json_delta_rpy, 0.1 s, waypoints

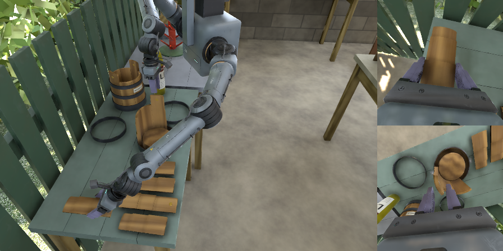R 327 118 287, -3 7 -100, 61 79 4, 30. L 707 505 96, 64 -32 -70, -47 -88 -3, 73. Base. Camera 596 1142 970, -30 -69 -66, -92 40 -1

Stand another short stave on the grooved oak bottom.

{"right": {"position": {"x": 11.3, "y": 8.5, "z": 11.9}, "rotation": {"roll": 4.0, "pitch": 2.8, "yaw": -7.4}}, "left": {"position": {"x": -18.5, "y": -8.9, "z": 32.3}, "rotation": {"roll": -0.3, "pitch": -5.1, "yaw": -2.5}, "grip": 0.68}}
